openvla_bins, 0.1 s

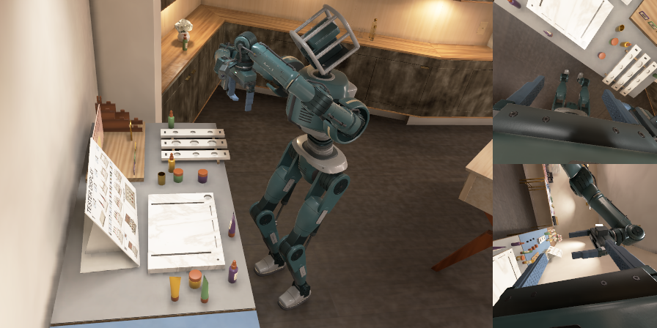R -32 -306 1713, 33 48 -81, 19 -87 -45, 110. L -24 -227 1592, -10 81 58, -50 -54 67, 110. Base. Camera 1188, 10 -81 -58

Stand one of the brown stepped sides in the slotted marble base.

107 129 127 129 170 101 255 128 128 128 128 128 128 255 128 128 128
